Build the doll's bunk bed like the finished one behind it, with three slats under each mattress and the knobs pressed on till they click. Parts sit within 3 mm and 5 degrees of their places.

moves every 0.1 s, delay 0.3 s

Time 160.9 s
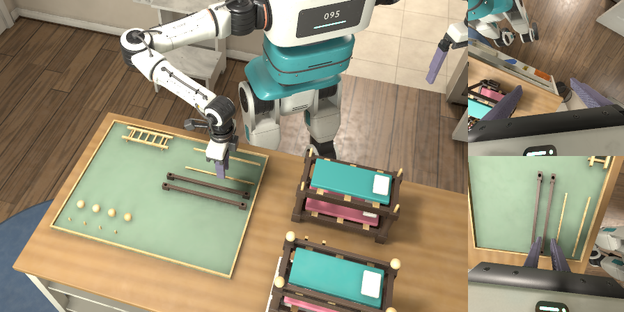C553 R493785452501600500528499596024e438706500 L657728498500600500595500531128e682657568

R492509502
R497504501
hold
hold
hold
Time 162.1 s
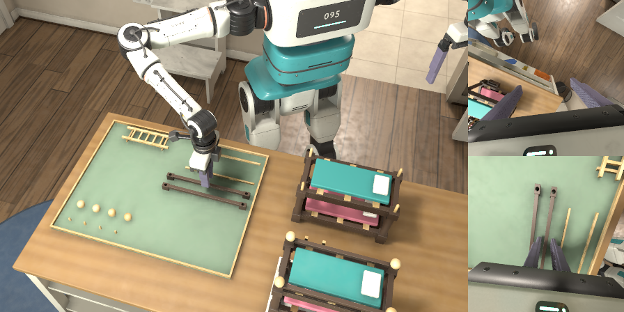C553 R483799454500600500528500596024e435707507 L657728498500600500595500531128e682657568

R500504500
hold
hold
R500500500500500500476
hold
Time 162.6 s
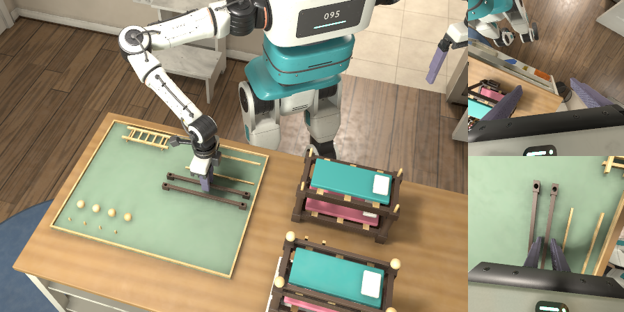C553 R483803454500600500528500596024e436708505 L657728498500600500595500531128e682657568

hold
hold
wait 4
R500487500
R500472500
R501459500
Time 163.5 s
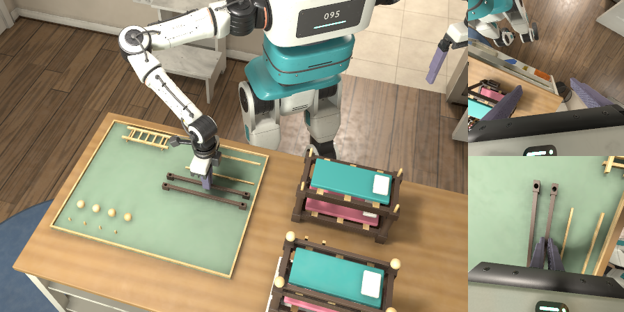C553 R483803454500600500528500596009e436708505 L657728498500600500595500531128e682657568

R502452499
R506449498
R512450496
R520452493
R526456490
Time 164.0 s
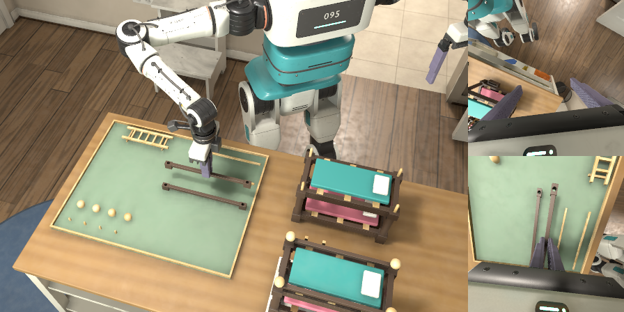C553 R483784454500600500528500596009e434706509 L657728498500600500595500531128e682657568

R531460488e515490467 Le500500499
R536465487
R540469485
R543475484
R545478483
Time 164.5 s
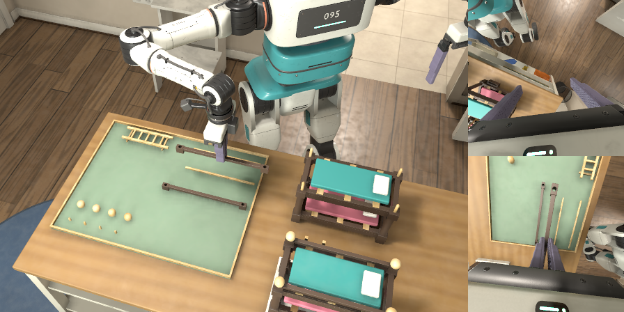C553 R497760449500600500528500596009e439704499 L657728498500600500595500531128e682657568

R546482483
R547485483
R548488482e538486472
R548491482
R549493482
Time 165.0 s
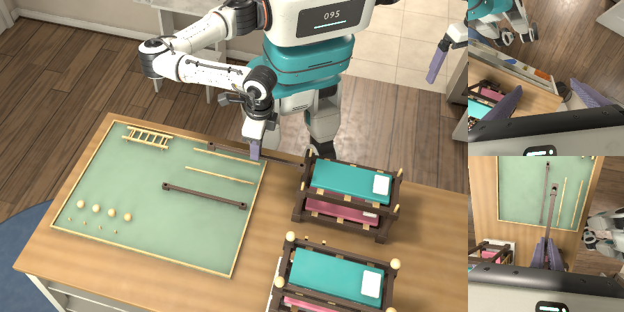C553 R518748441500600501528499596009e455696478 L657728498500600500595500531128e682657568

R549496482
R549498481
R549501481
R549503482
R548507482e549497493
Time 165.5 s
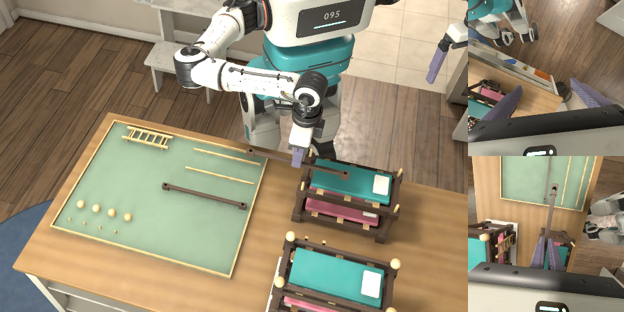C553 R547744431500600501528499596009e479691464 L657728498500600500595500531128e682657568

R546510482
R540512484
R530515488
R518514492
R508511496
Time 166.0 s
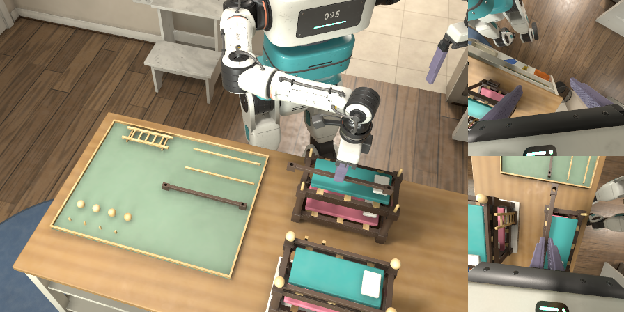C553 R573747422500600501528499596009e507690459 L657728498500600500595500531128e682657568

R502506498
R500503499
R500501500
hold
hold
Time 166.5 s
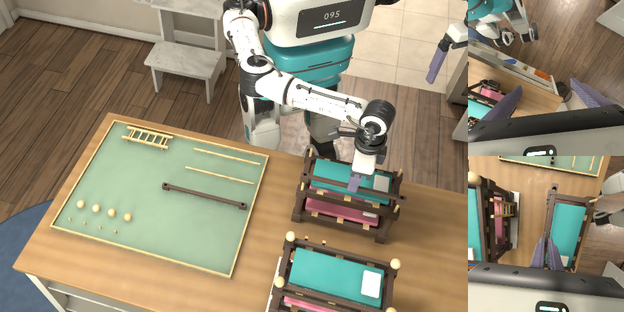C553 R580752419500600500528500596009e517693459 L657728498500600500595500531128e682657568

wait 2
R500501500
R500504500
R500506500500499500500
R500505500
R500504500
R500505500
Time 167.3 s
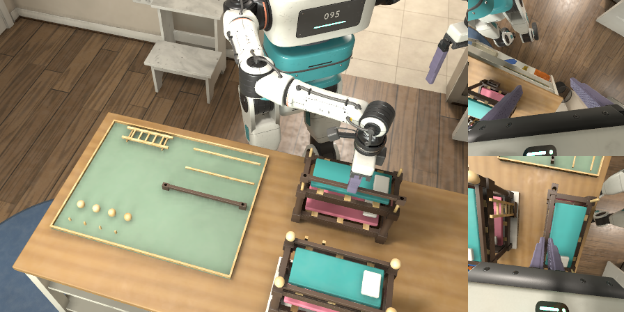C553 R580754419500600500528500596009e517693459 L657728498500600500595500531128e682657568

R500505500
R500505500
R500506500
R500506500
R500506500
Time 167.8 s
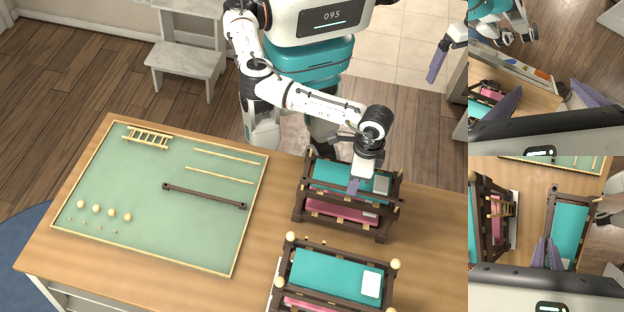C553 R580756419500600500527500596009e517695459 L657728498500600500595500531128e682657568

R500505500
R500505500
R500505500
R500506500
R499506500
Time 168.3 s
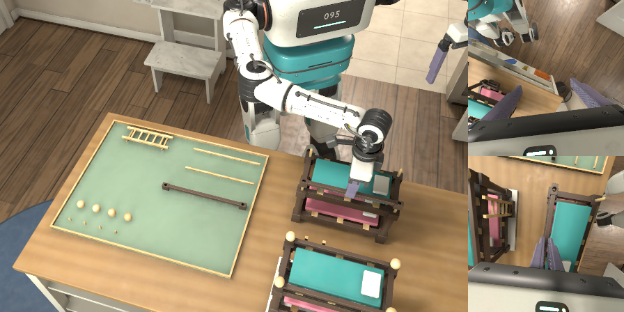C553 R580759419500600500527500596009e517697459 L657728498500600500595500531128e682657568

R499506500
R500506500
R500505500
R500503500
R500501500
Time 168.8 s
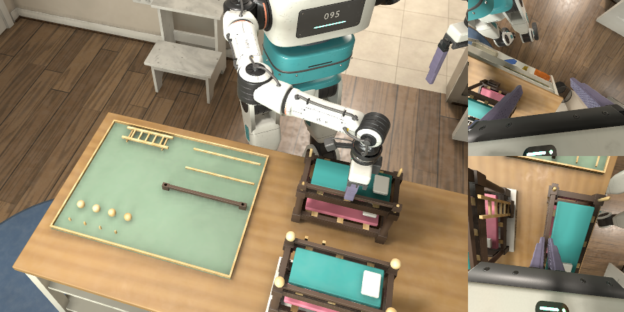C553 R580763419500600500527500596009e516698458 L657728498500600500595500531128e682657568

hold
hold
R500500500500500500510
R500500500500500500509
hold
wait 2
